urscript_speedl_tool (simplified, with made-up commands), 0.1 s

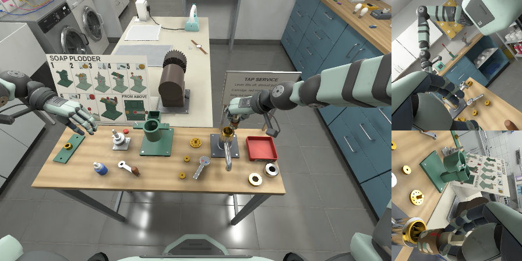R 140 453 394, 8 94 33, -96 -2 29, 14, tips 12 25 104, 21 52 106, 4 52 105, -9 36 47. L -322 405 300, 37 90 -23, -90 41 13, 35, tips 13 -16 105, 20 -63 105, 5 -63 105, -8 -34 56. Base. Head 0 53. Camera 645, 0 80 60, 100 0 0

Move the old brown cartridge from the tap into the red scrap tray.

right: speedl(in_tool([-0.028, -0.204, 0.040, 0.00, 0.00, 0.00]), a=5)
right: rq_move(255)
right: set_thumb([0.000, 0.000, 0.000])
right: set_index([0.000, 0.000, 0.000])
right: set_middle([0.000, 0.000, 0.000])
right: set_ring([0.000, 0.000, 0.000])
left: speedl(in_tool([0.049, 0.064, 0.046, -0.29, 0.00, 0.58]), a=5)
left: rq_move(144)
left: set_thumb([0.000, 0.000, 0.000])
left: set_index([0.000, 0.000, 0.000])
left: set_middle([0.000, 0.000, 0.000])
left: set_ring([0.000, 0.000, 0.000])
set_base([0.000, 0.000, 0.00])
set_head([0.00, 0.00])
